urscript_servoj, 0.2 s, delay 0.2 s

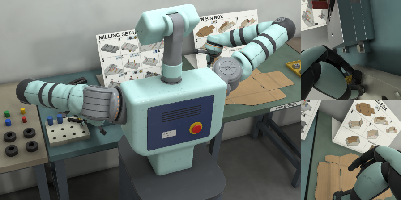R joints 118 97 -130 130 -149 74 -98, 420 -390 201, 0 0 -100, 81 -58 0, 29, tips 13 11 104, 13 68 105, 5 36 62. L joints 68 57 -108 128 29 -101 97, 407 226 35, 38 56 -74, -82 57 0, 12, tips 13 -22 104, 13 -57 105, 5 -37 63. Torso joints 290. Base. Camera -892 449 1135, 74 -31 -60, -36 -93 4
servoj([2.0578, 1.6960, -2.2719, 2.2664, -2.5942, 1.2942, -1.7139]) # right
rq_move(163) # right
set_thumb([0.013, 0.011, 0.104]) # right
set_index([0.013, 0.068, 0.105]) # right
set_middle([0.005, 0.036, 0.062]) # right
servoj([1.1786, 0.9928, -1.8781, 2.2318, 0.5071, -1.7688, 1.6946]) # left
rq_move(216) # left
set_thumb([0.013, -0.022, 0.104]) # left
set_index([0.013, -0.057, 0.105]) # left
set_middle([0.005, -0.037, 0.063]) # left
set_torso([0.290])
set_base([0.000, 0.000, 0.0000])

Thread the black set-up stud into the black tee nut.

set_middle([0.005, 0.037, 0.062]) # right
rq_move(240) # left
set_thumb([0.013, -0.027, 0.104]) # left
set_index([0.013, -0.053, 0.105]) # left
set_base([0.000, 0.000, -0.0002])
